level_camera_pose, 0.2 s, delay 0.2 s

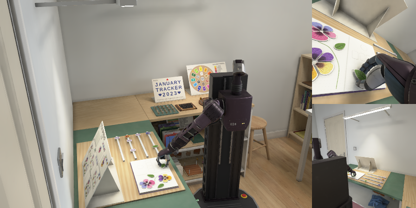R 15 986 1420, -3 100 -5, -96 -2 29, 22, tips 13 21 104, 20 55 105, 5 55 105, -8 34 53, -18 33 48. Base. Camera 1819, -1 39 92, 100 3 0
R504747605497600495404498529022t500500500i500500500m500500500r500500500l500500500 B500500500

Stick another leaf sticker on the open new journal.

R504747605497600495404498529024t500498500i500502500m500502500
